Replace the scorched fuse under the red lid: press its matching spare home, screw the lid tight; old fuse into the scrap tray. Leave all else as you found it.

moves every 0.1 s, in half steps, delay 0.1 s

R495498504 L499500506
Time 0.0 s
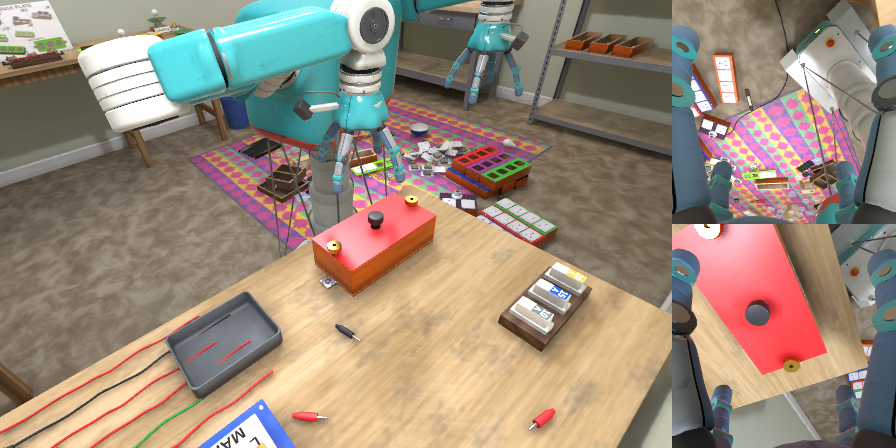C539 R506580385498600500550502586126t500427623i572500623m500572623r428500623e435534363 L575571449501600500449500414126t500573623i573500623m500427623r427500623e597527518

B499500497
B495500488
B490500475
R488498501 L491496504 B486500459
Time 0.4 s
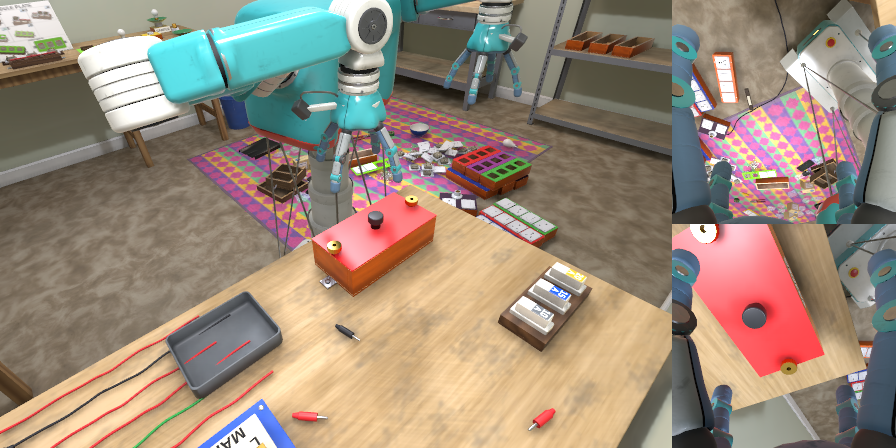C539 R502580387497600500552502585126t500427623i572500623m500572623r428500623e431534365 L572571449501600500448500415126t500573623i573500623m500427623r427500623e596527518

L494498502 B481501445
R491498502 B478501433
L495498504 B475500421
B473500411
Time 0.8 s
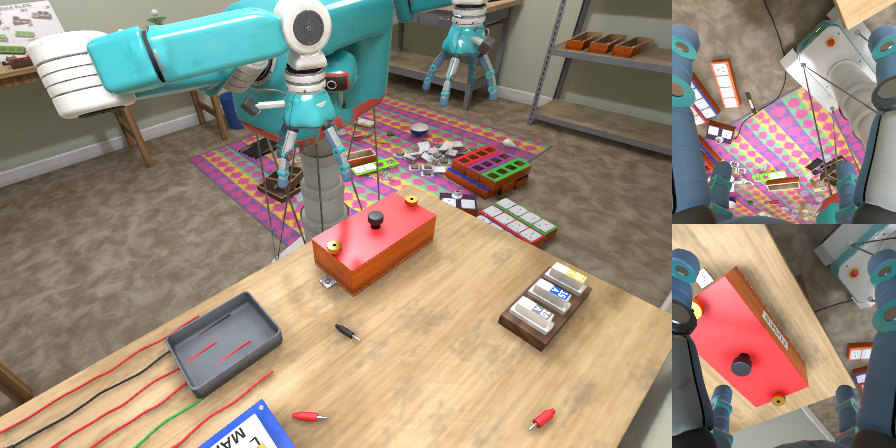C539 R479580392497600500563502578126t500427623i572500623m500572623r428500623e405533381 L556571444501600500437500422126t500573623i573500623m500427623r427500623e589527509

R494498502 L497500502 B470499402
L495498506 B470499394
R495498504499502498500 B470497387
L497500502500502500500 B471496385
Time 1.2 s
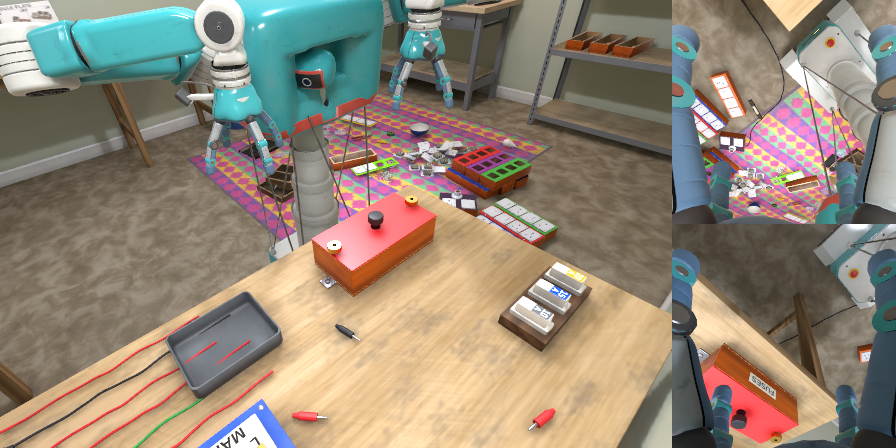C539 R447580404497600500577502564126t500427623i572500623m500572623r428500623e373533408 L533571441501600500423500436126t500573623i573500623m500427623r427500623e578527498

R495498504 B471495387
B473493391
B476490398
R497500500 B478488411
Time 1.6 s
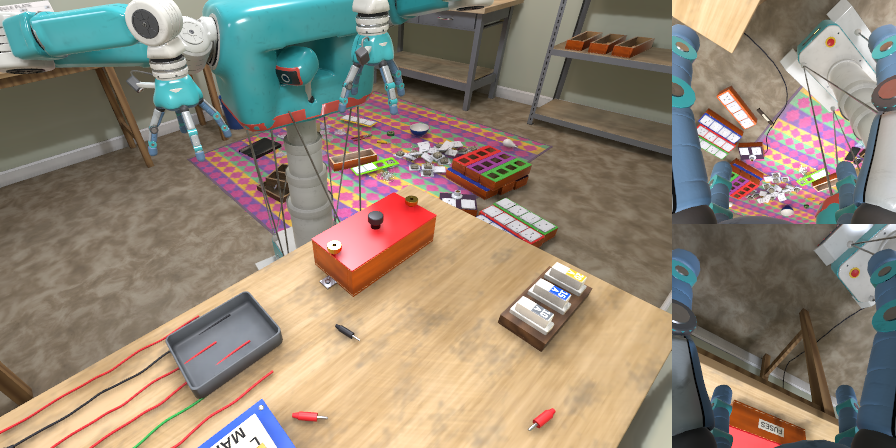C539 R418580422497600501589502545126t500427623i572500623m500572623r428500623e346533443 L510571439501600499411500455126t500573623i573500623m500427623r427500623e566527486

B481486425
B486483436
R498498501 L500500503 B491481450
L502500503 B497480468
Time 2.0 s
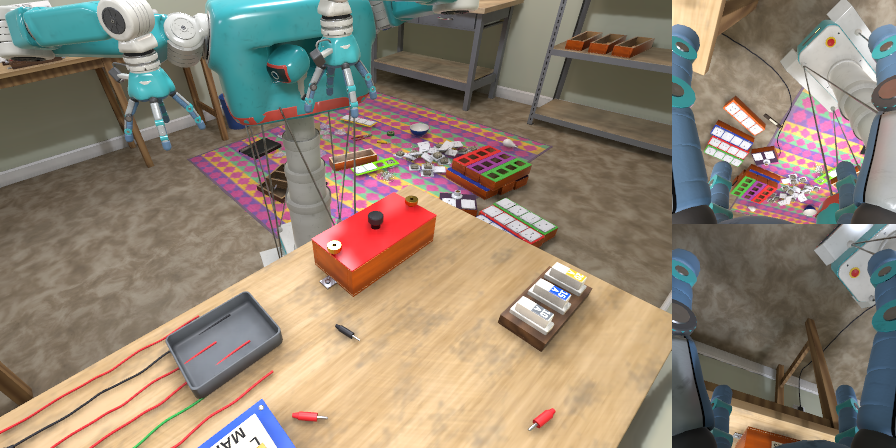C539 R403580436498600501594502533126t500427623i572500623m500572623r428500623e334533465 L496571440501600499405500468126t500573623i573500623m500427623r427500623e558527478

R501498502500498500500 L505500504500498500500 B506478485
B520477496
R502500499 L503502500 B535476511
B546477519
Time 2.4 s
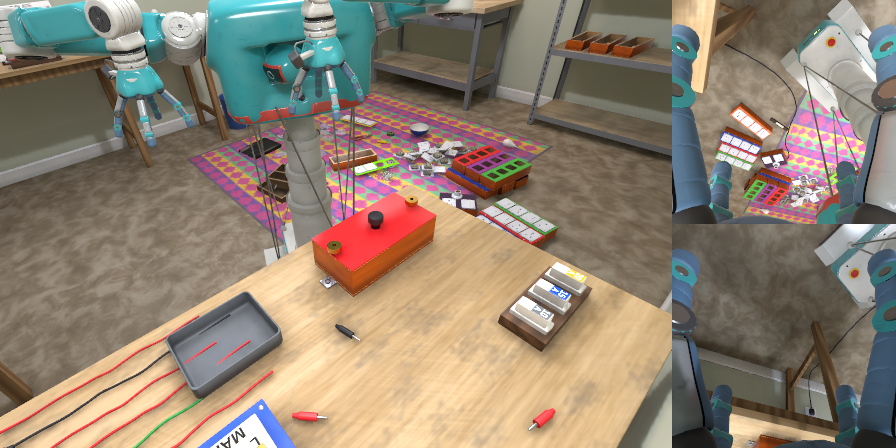C539 R398580434498600501596502528126t500427623i572500623m500572623r428500623e334535464 L492570433501600499404501473126t500573623i573500623m500427623r427500623e558527466

R510500490 B555477520
R508500491 B562478520
L505502496 B566479520
B567480520
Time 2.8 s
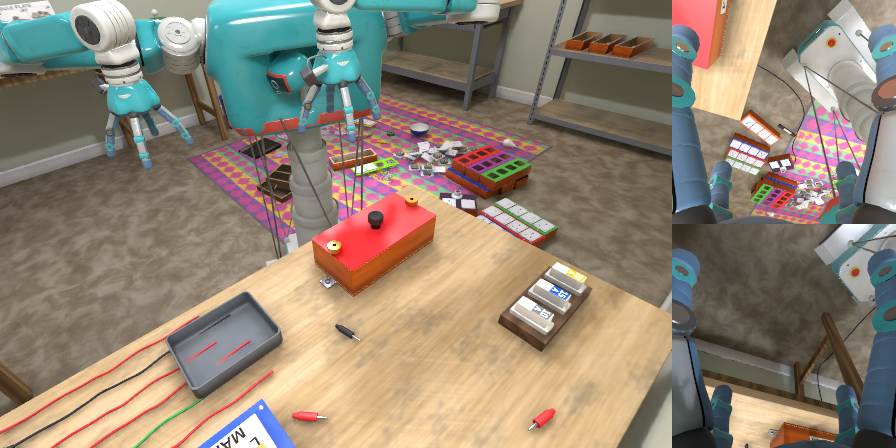C539 R407580411497600501596502528126t500427623i572500623m500572623r428500623e341537440 L501572409500600499404500473126t500573623i573500623m500427623r427500623e564528443

R490500497 B564481524
B557482524
B549483524
L498492511498500501500 B538483524
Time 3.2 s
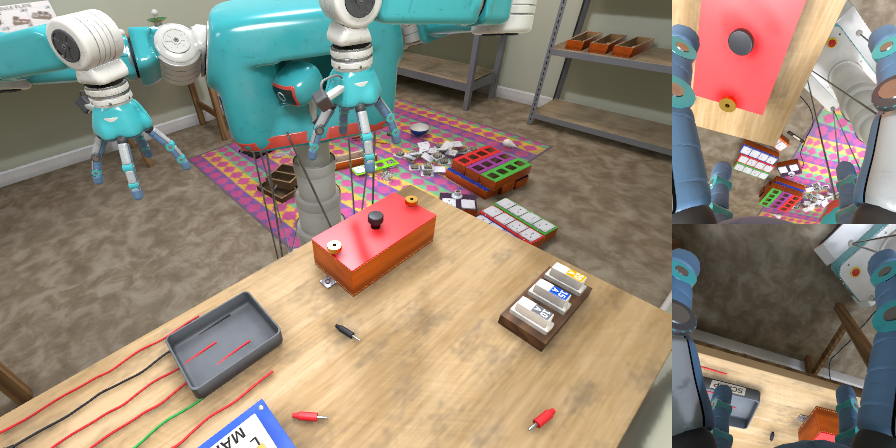C539 R412580388497600502596502527126t500427623i572500623m500572623r428500623e347538417 L506572386500600500404500473126t500573623i573500623m500427623r427500623e568528420

B526483524
hold
hold
hold
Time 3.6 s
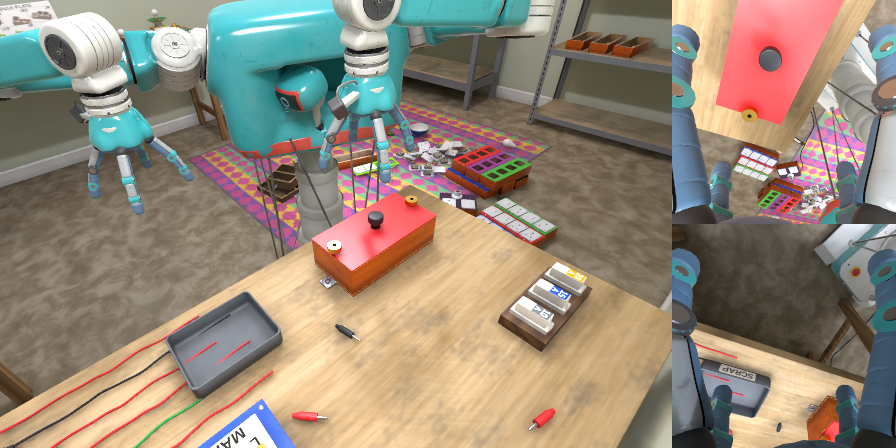C539 R417580380497600501595502532126t500427623i572500623m500572623r428500623e351538406 L511572382500600499405500469126t500573623i573500623m500427623r427500623e572528419

R498498504 L498496504
hold
hold
hold
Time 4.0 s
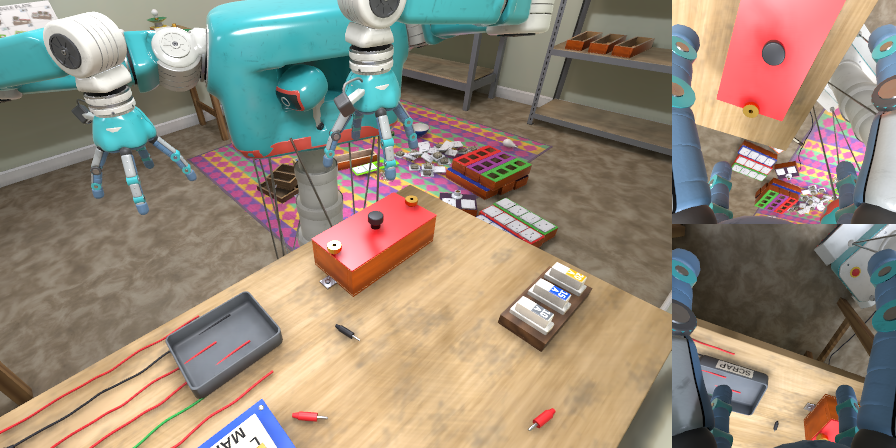C539 R417580380497600501595502532126t500427623i572500623m500572623r428500623e351538406 L511572383500600499405500469126t500573623i573500623m500427623r427500623e573528419

hold
hold
R518500497t500502500i499500500m500499500r501500500 L505502504500516500500t500498500i498500500m500502500r502500500 B500500500
R538506494500502500500t500510500i490500500m500490500r510500500 L508508507500534500500t500490500i490500500m500510500r510500500
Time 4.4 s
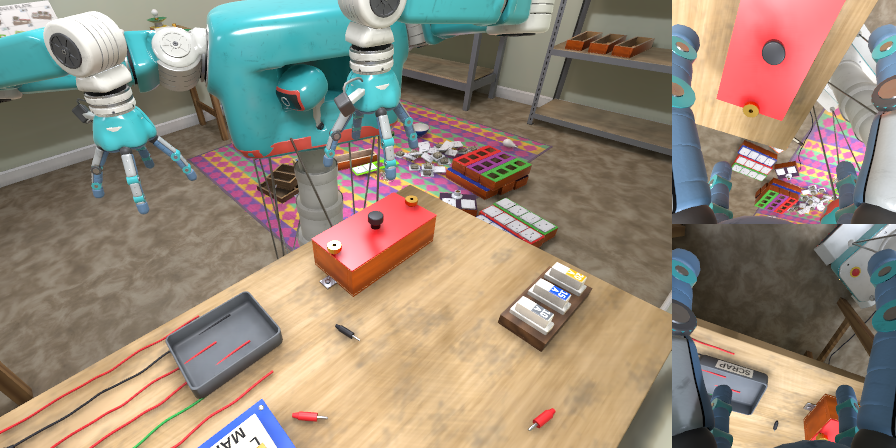C539 R418581380497600501595502532126t500428623i572500623m500572623r428500623e352540404 L511572383500600499404500473126t500572623i572500623m500428623r428500623e573529419

R560510490499504498500t500512500i488500500m500488500r512500500e548524440 L511514512500554500500t500488500i488500500m500512500r512500500e507508500
R581514482499504498500t500511500i489500500m500489500r511500500e563508431 L519520509500570500500t500489500i489500500m500511500r511500500e521518505
R602518477499504498500t500507499i490500499m500490499r510500499e582502422 L526526511500586500500t500493500i489500500m500511500r511500500e525530504
R613518478499506498500t500506500i489500500m500489500r511500500e597510423 L526526518500598500500t500494500i489500500m500511500r511500500e530530510
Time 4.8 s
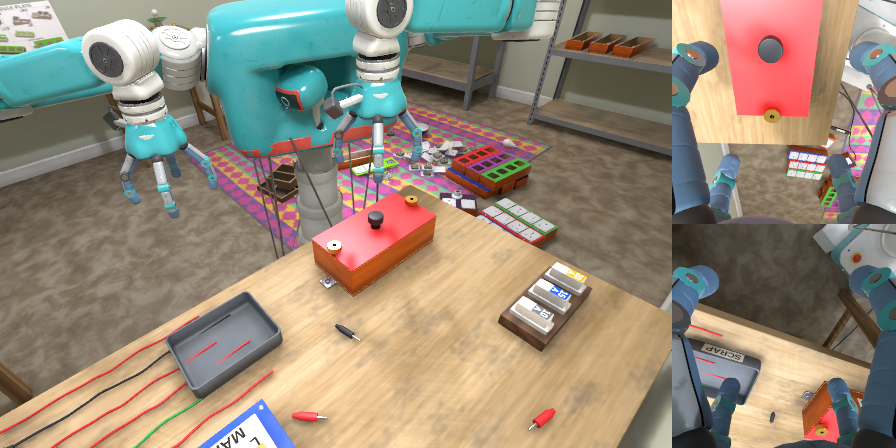C539 R435584377498600501596502529104t500441623i559500624m500559624r441500624e365543390 L514576385500600499403500522104t500559623i558500624m500442624r442500623e577533420

R619520476499506498500t500505500i489500500m500489500r511500500e608506427 L526526518502604499500t500495500i489500500m500511500r511500500
R618522475500506497500t500506500i488500500m500488500r512500500e606504441 L525528517502604499500t500495500i489500500m500511500r511500500
R618520475500506497500t500507500i489500500m500489500r511500500e610516451 L526530515503604500500t500493500i489500500m500511500r511500500
R617518476499504498500t500508500i489500500m500489500r511500500 L525526517501604502500t500492500i489500500m500511500r511500500
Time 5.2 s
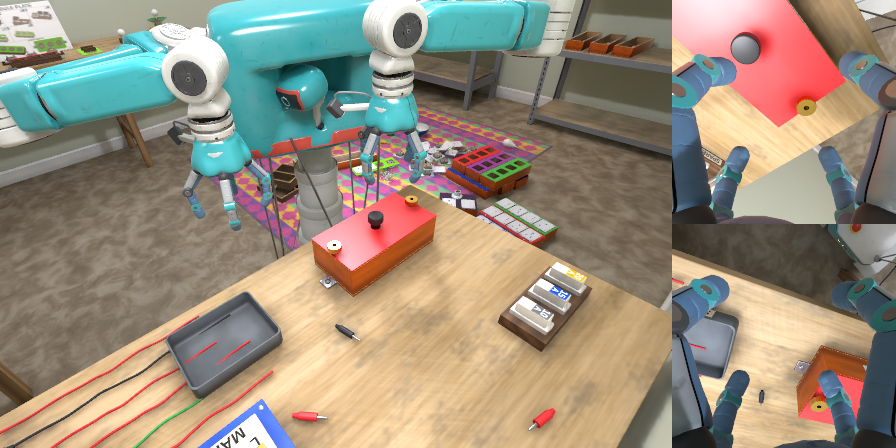C539 R461589371499600501597501525083t500449623i545500623m500545623r455500623e389545376 L520583388500600500446500584084t500552624i545500624m500455624r455500624e584538422

R616522479499504498500t500508500i488500500m500488500r512500500 L526528518500604500500t500491500i488500500m500512500r512500500
R612518477498506497500t500508500i488500500m500488500r512500500 L525526517500604500500t500492500i488500500m500512500r512500500
R597516480t500509500i489500500m500489500r511500500 L525528517500602500500t500491500i489500500m500511500r511500500
R581512485499504498500t500512500i494500500m500494500r506500500 L524528515500600500500t500488500i494500500m500506500r506500500
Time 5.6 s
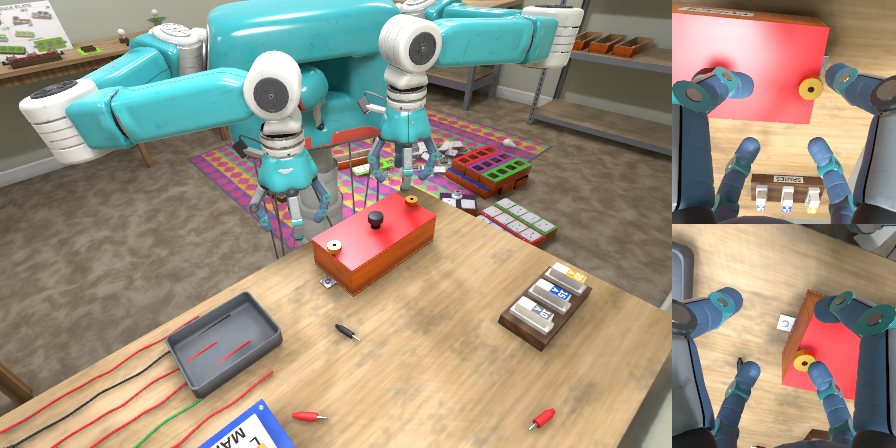C539 R484594366499600500598501522060t500459623i532500624m500532624r468500624e412549371 L526590391500600500519500598060t500541624i532500624m500468624r468500624e590544425

R559508489t500512500i496500500m500496500r504500500 L521524515500588500500t500488500i496500500m500504500r504500500
R537504493499502498500t500504499i493500498m500493498r507500498 L517518512503572500500t500496499i493500498m500507498r507500498
R516500498t500514495i477500490m500477490r523500490 L512512509502552499500t500486495i477500491m500523491r523500491
Rt500503499i496500499m500496499r504500499 L508508507500534500500t500495498i494500498m500506498r506500498
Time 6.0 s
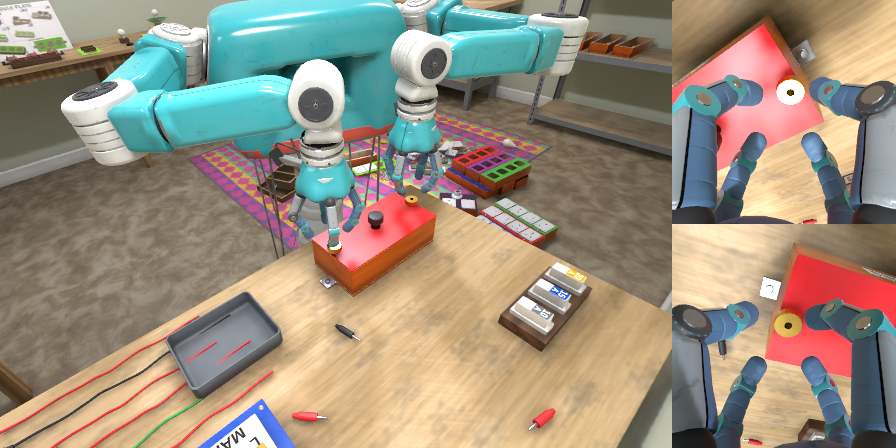C539 R494595364500600500598500520039t500470622i522500621m500522621r478500621e421549371 L530594393500600500567500574039t500530622i522500621m500478621r478500621e593547427

Rt500513496i486500494m500486494r514500494 L504502505500518500500t500486496i485500494m500515494r515500494
Rt500497503i512500505m500512505r488500505 Lt500503502i512500504m500488504r488500504
hold
Rm500512504
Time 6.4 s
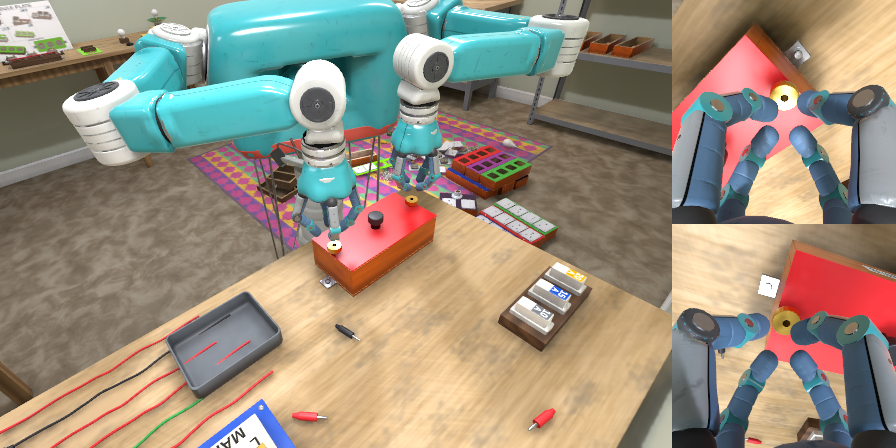C539 R494595364500600500598500520034t500474623i522500622m500522622r478500622e421549371 L530595394500600500573500569033t500525622i521500621m500479621r479500621e594547428

Ri506500501r494500501
Lt500501501
R498496501 L498496501
R498494504 L498494501
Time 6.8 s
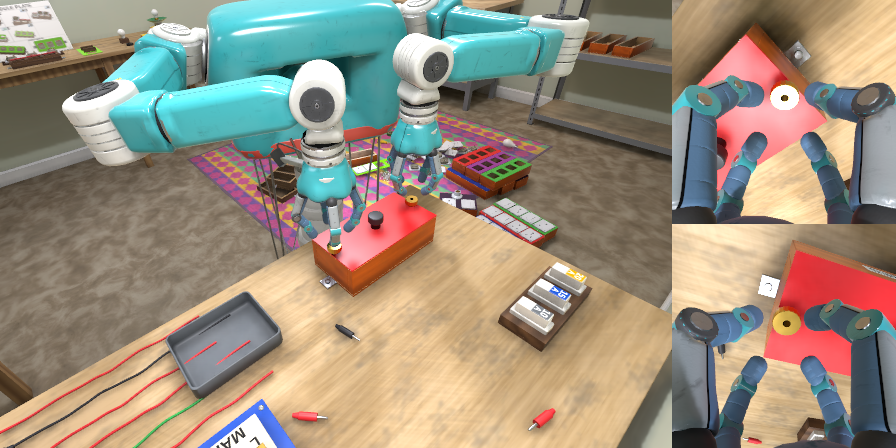C539 R494595364500600500598500520042t500472624i528500623m500527623r472500623e421549371 L530595394500600500573500569042t500528623i527500623m500473623r473500623e594547428

hold
L500496503
hold
L500498503
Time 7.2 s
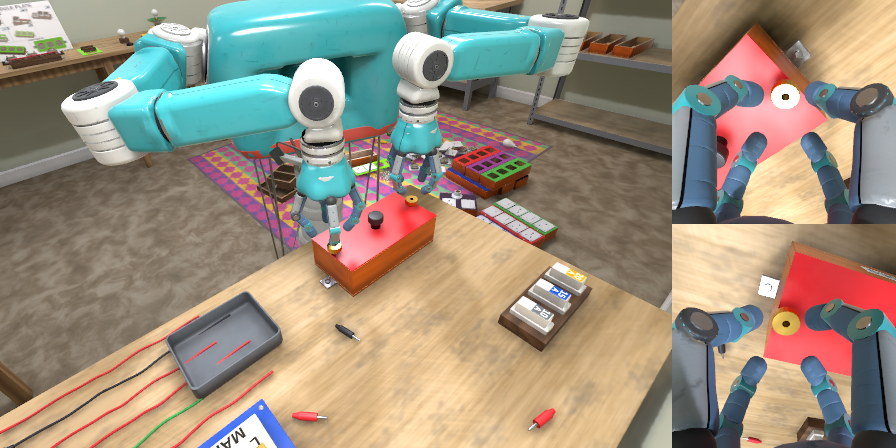C539 R494595364500600500598500520042t500472624i528500623m500527623r472500623e421549371 L530594394500600500572500569042t500528623i527500623m500473623r473500623e594547428

R501504502500498500500 L500504503500502500500
R501516502500494500500 L500516503500504500500
R503526500500492500500 L501524502500506500500
R503530500500490500500 L501528502500508500500
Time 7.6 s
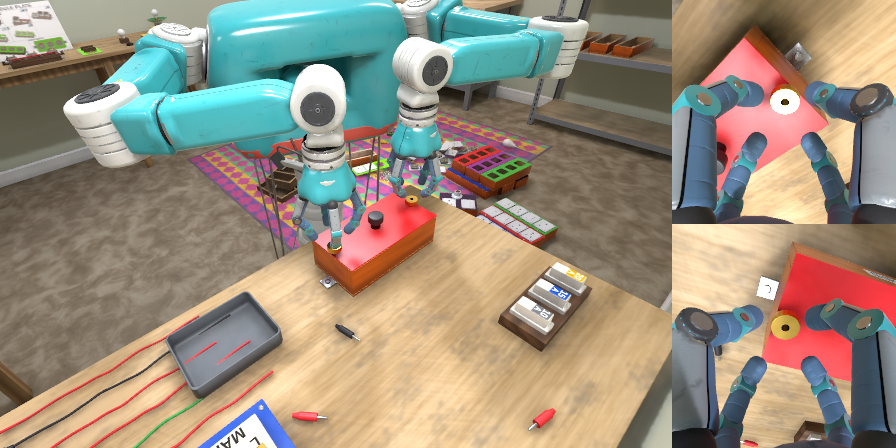C539 R494598364500600500597500524042t500472624i528500623m500527623r472500623e421551371 L530598394500600500574500567042t500528623i527500623m500473623r473500623e594549428

R503528500500490500500 L501526502498508501500
R501524502500492500500 L500522503498506501500
R502516503499494498500 L500514503500504500500
L500506503
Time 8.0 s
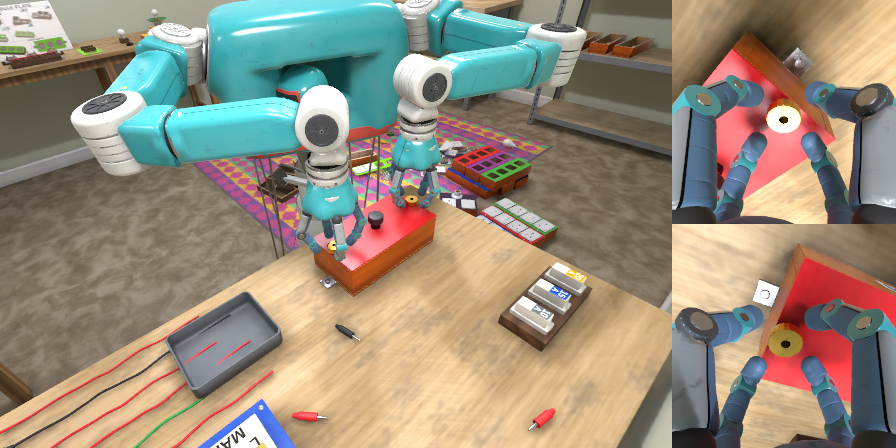C539 R495604364500600500596500530042t500472624i528500623m500527623r472500623e422554371 L531603394500600500577500563042t500528623i527500623m500473623r473500623e594552428

hold
hold
Rt500505499i496500500m500496500r504500500 Lt500495500i496500500m500504500r504500500
Rt500513499i488500500m500488500r512500500 Lt500487500i489500500m500511500r511500500
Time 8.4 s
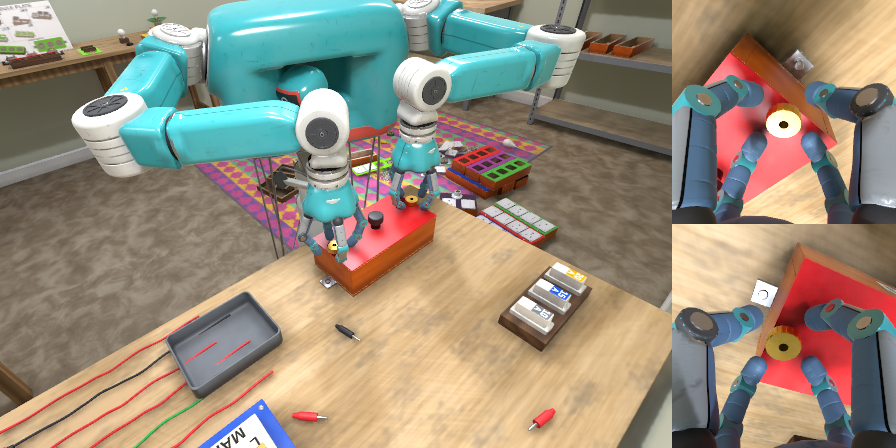C539 R495604364500600500595500530041t500473623i527500623m500527623r473500623e422554371 L531603394500600500577500563041t500527623i527500623m500473623r473500623e594552428

Rt500513500 Lt500487500i488500500m500512500r512500500
Rt500506500i493500500m500494500r507500500 Lt500497500i495500500m500505500r505500500
Rt500508496i487500494m500487494r513500494 Lt500490495i485500493m500515493r515500493
Rt500520487i472500481m500471480r528500481 Lt500478485i471500480m500530479r530500479
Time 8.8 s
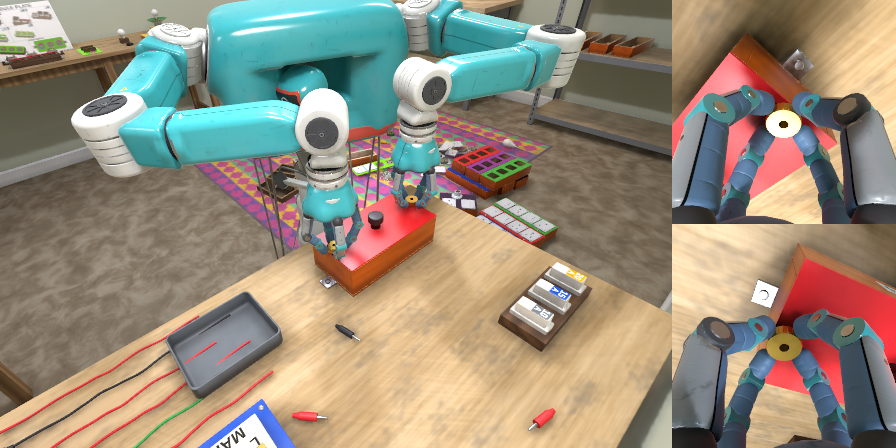C539 R495604364500600500595500530021t500483623i517500623m500518623r483500623e422554371 L531603394500600500577500563022t500517623i517500623m500482623r482500623e594552428

Rt500529477i461500465m500461464r539500465 Lt500469476i461500464m500541463r540500463
Rt500529476i461500464m500461463r539500464 Lt500472478i463500467m500539465r539500466
R500494500500494500500t500529477m500461464 L499494498499494498500i464500468m500540464r539500465
R501494502500460500500i462500465r538500465 L499494498499460498500t500472478i463500466m500541461r541500462
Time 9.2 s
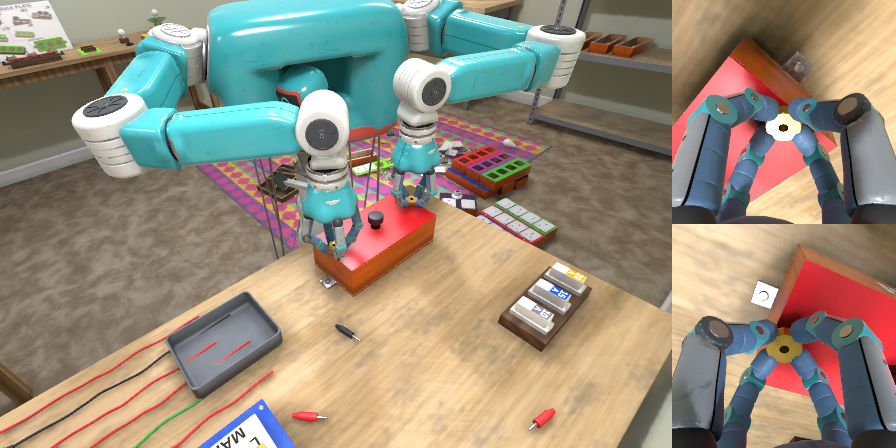C539 R495605364500600500595500532017t500485621i515500621m500516621r485500621e422554371 L531604394500600501577499564018t500513621i514500621m500483622r483500622e594552428

R501494502500424500500t500528478 L499494498498424501500
R501494502500400500500 L499494498498400501500
R501494502499392498500 L500494497499390498500
R500494503499388498500 L500494497499386498500
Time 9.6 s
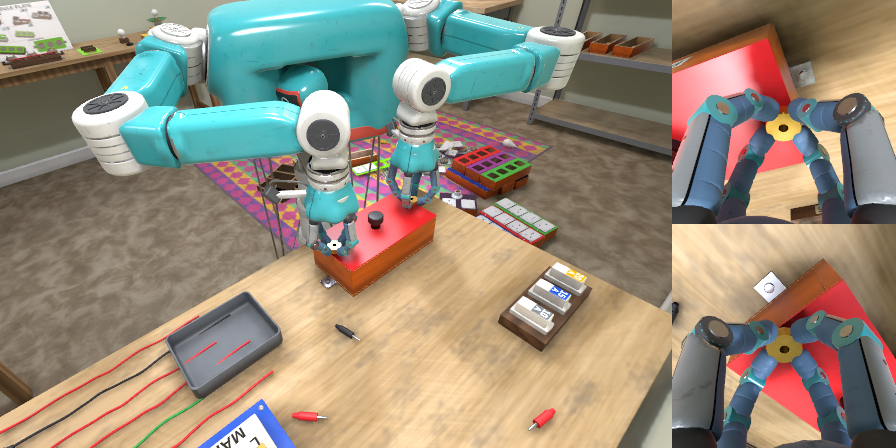C539 R495605364500600500555500584017t500485621i515500621m500516621r485500621e422553371 L530604394500600500521500598017t500513621i514500621m500483622r483500622e594553428

R500494503499388498500 L502494499499386498500
R501494502500388500500 L504494499500384500500
R501494502500388500500 L504494499500386500500
R500494503499388498500 L504494499499386498500
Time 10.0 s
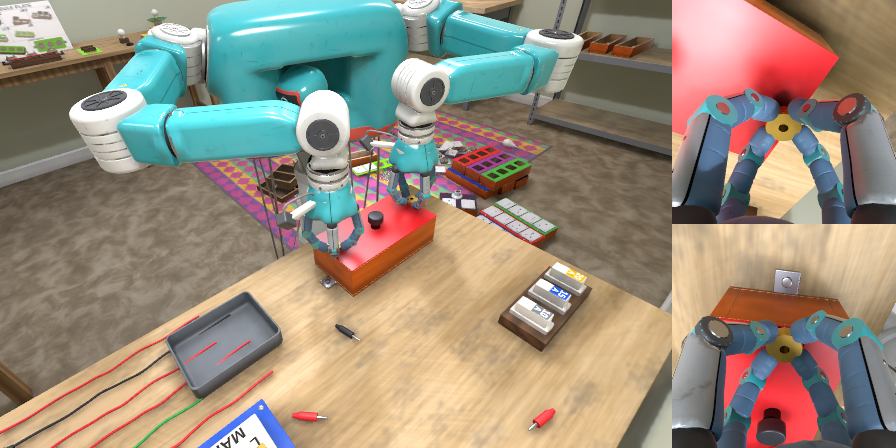C539 R495605364499600500476500597017t500485621i515500621m500516621r485500621e422552371 L530604394499600500442499581017t500513621i514500621m500483622r483500622e594554428

R500494503499388498500 L506494501499384498500t500473479i463499467m499542461r541499462
R500494503499386498500 L504494502499384498500
R500494503500388500500 L505494504499386498500
R500494503500386500500 L505494504500384500500i463499467m499541461r541499462
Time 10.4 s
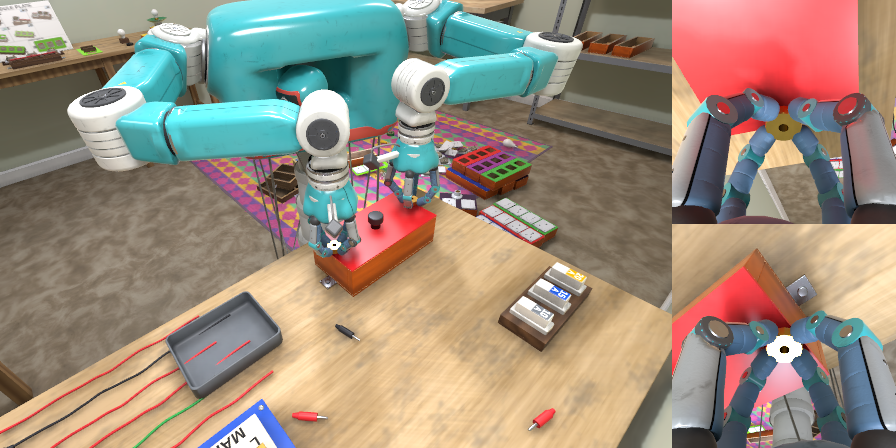C539 R495604364500600500412500547017t500485621i515500621m500516621r485500621e422551371 L530604394500600500401500511017t500514621i514500621m500483622r483500622e594555428

R500494503499386498500 L504494505500384500500i463499467m499541461r541499462
R500494503499388498500 L502494506502386499500i463499467m499541461r541499462
R500494503499388498500 L502494506500386497500i463498467m499541461r541499462
R501494502500388500500 L500494507499386498500i463498467m499542461r541499461
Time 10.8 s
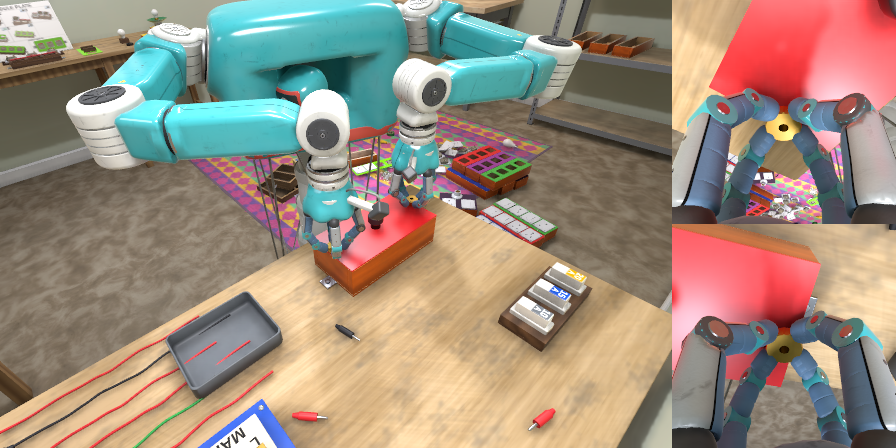C539 R495604364500600500406500466017t500485621i515500621m500516621r485500621e422550371 L530604393500600500425500433017t500513621i514500621m500483622r483500622e593557428

R500494503500388500500 L500494507499386498500i464498467m499541461r541498461
R500494503499386498500 L500494507500386500500i463498467m499542461r541498462
R500494503500388497500 L498494507500386500500i464498467m499541461r541498461
R501494502499388498500 L498494507500386500500i464498467m499542460r541498461
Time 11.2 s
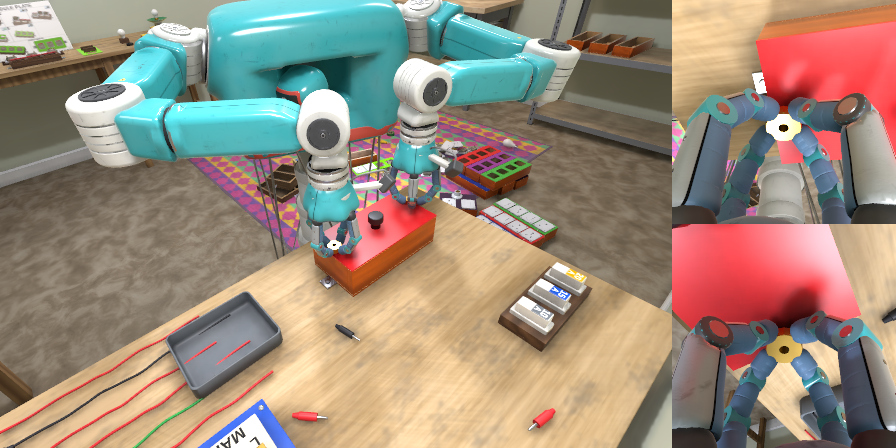C539 R495604364500600500461500408017t500485621i515500621m500516621r485500621e422550371 L531604393500600500499500400017t500513621i514500621m500483622r483500622e594558429

R501494502499388498500 L498494507500388500500i464498467m499542460r541498461
R501494502499386498500 L496494505499388498500t499473480i464498467m499542460r541498461
R501494502500388500500 L495494504499386498500i464498467m499542460r541498461e499494498
R501494502500388500500 L495494504500386500500i464498468m498542460r541498461e502486499
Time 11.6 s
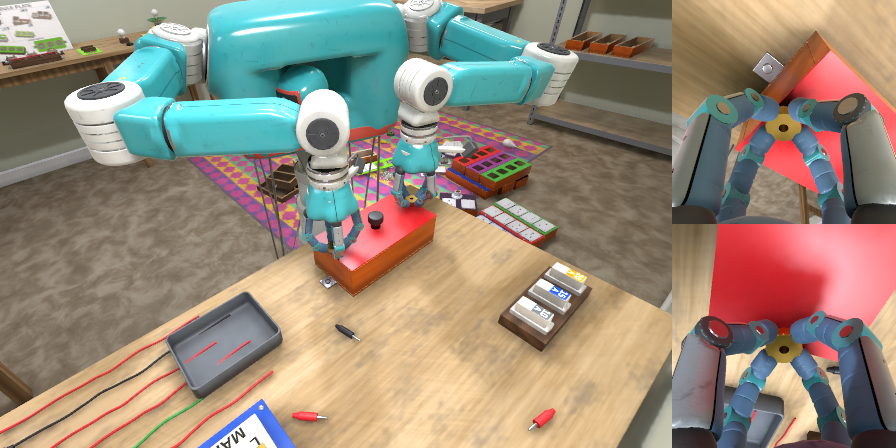C539 R495604364500600500542500409017t500485621i515500621m500516621r485500621e422549371 L531604394500600500573500432017t500513621i514500621m500483622r483500622e594559429

R501494502499388498500 L495494504500388500500i464498468m498542460r541498461
R501494502500396497500 L494494502500396500500i464498468m498542460r541498461
R501494502500410500500 L496494501499410498500t499473480i464498467m498542459r541498460
R501494502500446500500 L496494501498446501500t499473480i464498467m498542459r541498460
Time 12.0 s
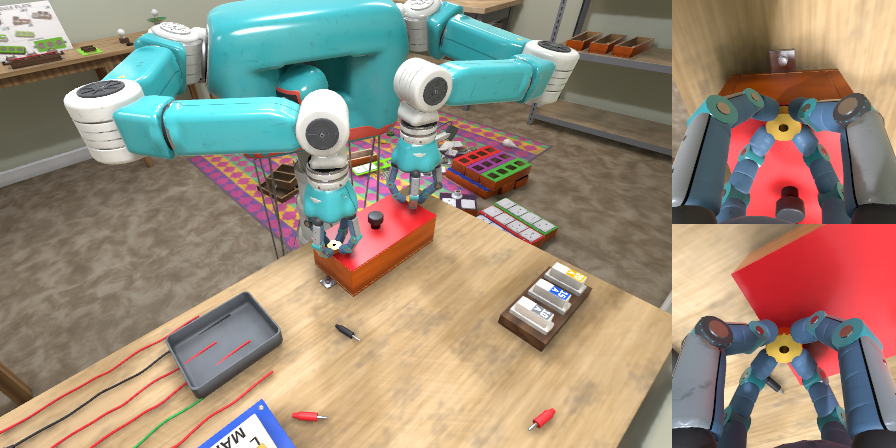C539 R494604364500600500593500463017t500485621i515500621m500516621r485500621e422549371 L531604394500600500600500500017t500513621i514500621m500483622r483500622e594559429

L496494501498478501500t499473480i464498468m498542459r541498460
Lt499473480i464498468m498542459r541498460
Lt499473480i464497468m498542459r541498460
Rt500522485i469500476m500468475r531500476 Lt499479486i470498478m498536472r535498472
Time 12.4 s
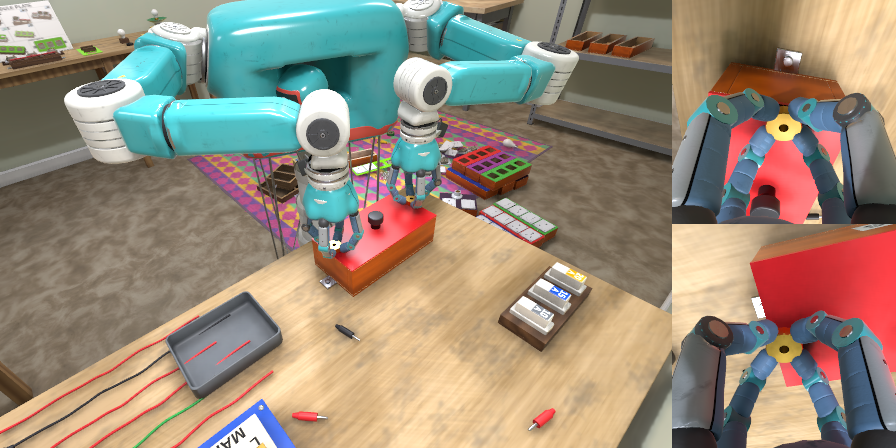C539 R494604364500600500596500471017t500485621i515500621m500516621r485500621e422549371 L531604394500600500600500510017t500514621i514500621m500483622r483500622e594560429

R501494502500502500500t500508496i488500494m500487494r513500494 L496494498500502500500t500492496i488499494m499515493r514499493
R501494502500506500500t500499500i501500500m500501500r499500500 L496494498500506500500t500501500i501500500m500499500r499500500
R501494502500510500500t500498500i502500500m500502500r498500500 L497494500500510500500t500502500i501500500m500498500r498500500
R500496503500520500500t500498500i502500500m500503500r498500500 L497496500500518500500t500502499i502500499m500497500r497500500
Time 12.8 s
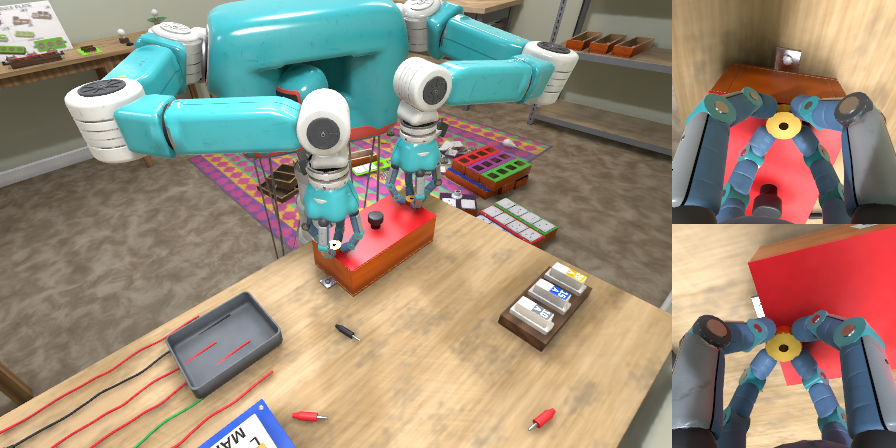C539 R495604364499600500595501467022t500482622i518500622m500517622r482500622e422548371 L531603394500600500600500506023t500517622i517500622m500481623r481500622e593559429

R500496503500552500500t500497500i503500500m500503500r497500500 L498496501500550500500t500503499i502500499m500497500r497500500
R500496503500584500500m500503500 L498496501500584500500i502500499
R500498503500606500500t500498499r498500499 L498496501500606500500
R498498501500614500500t500499500i502500500m500502500r498500500 L500498503500614500500
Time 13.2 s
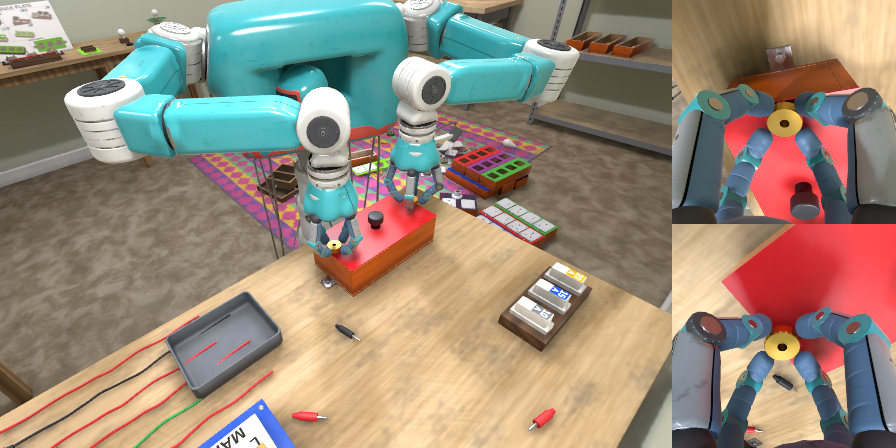C539 R495604364500600500564500423028t500479622i520500622m500520622r480500622e422549371 L531603394500600500589500454028t500520621i519500621m500478623r478500622e593558429

R498498501501620502500t500498501i503500501m500503501r497500501 L501498502501620502500
R498498501501620502500t500498501i503500501m500503501r497500501 L501496502501620502500t500502501i503500501m500499500r499500500
R500498503500620500500t500498501i503500501m500503501 L498496501498620501500t500503501i504500501m500498500r498500500
R500498503500620500500t500498500 L498498501498620501500t500504502i504500502r498500501
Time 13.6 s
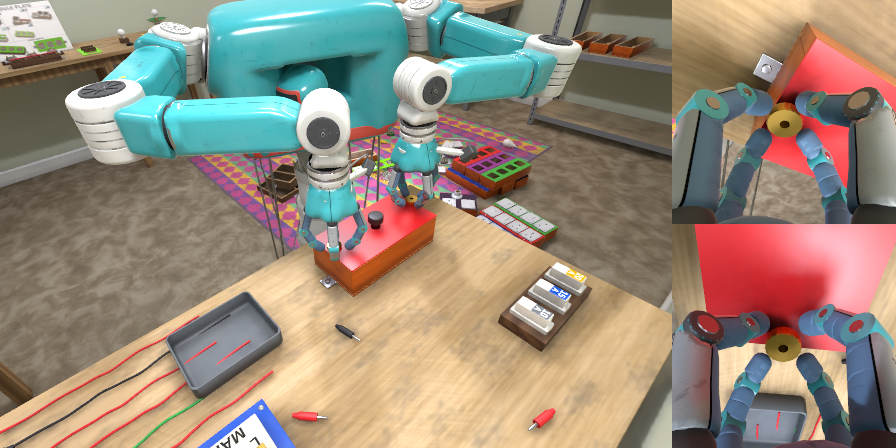C539 R495604364500600500481500402033t500477623i523500623m500523623r477500623e422549371 L531603394500600500520500402030t500521622i521500622m500477623r478500622e594556429

R498496501501620502500r499500500 L500498503500620500500
R500496500501620502500t500499500 L501496502500618500500i502500501
R500498503498620501500 L498496501501620502500
R500498503498620501500 L498498501501620502500
